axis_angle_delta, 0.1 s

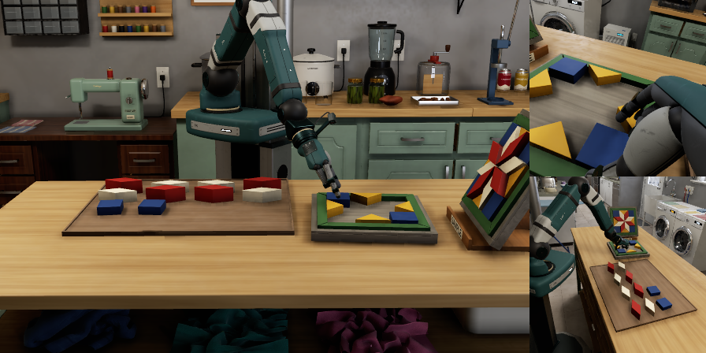R 286 589 62, -26 44 -86, 85 53 1, 45, tips 16 5 125, 15 88 126, 6 44 73. Base. Camera 1538 1348 506, -76 -60 -27, -62 79 -1

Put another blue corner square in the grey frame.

position: 0.0 0.0 0.9; gripper: 4.6; thumb: 0.0 0.0 0.0; index: 0.0 -0.1 0.0; middle: 0.0 0.0 0.1
base: 0.0 0.0 0.0
